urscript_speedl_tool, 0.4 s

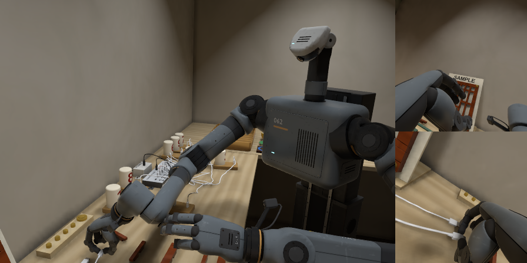R -259 566 734, -2 100 -1, -91 -1 41, 0, tips 17 34 106, 25 56 109, 6 45 64, -13 42 57. L -31 349 532, -76 37 54, 65 56 52, 34, tips 17 -22 123, 26 -72 125, 6 -72 124, -13 -40 67. Base. Camera 607, 1 26 97, 100 -3 0

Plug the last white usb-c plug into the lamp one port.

speedl(in_tool([0.035, -0.077, -0.131, -0.28, 0.52, -0.37]), a=5) # right
rq_move(255) # right
set_thumb([0.000, 0.000, 0.000]) # right
set_index([0.000, 0.000, 0.000]) # right
set_middle([0.000, 0.000, 0.000]) # right
set_ring([0.000, 0.000, 0.000]) # right
speedl(in_tool([0.000, 0.000, 0.000, 0.00, 0.00, 0.00]), a=5) # left
rq_move(164) # left
set_thumb([0.000, 0.000, 0.000]) # left
set_index([0.000, 0.000, 0.000]) # left
set_middle([0.000, 0.000, 0.000]) # left
set_ring([0.000, 0.000, 0.000]) # left
set_base([0.000, 0.000, 0.000])
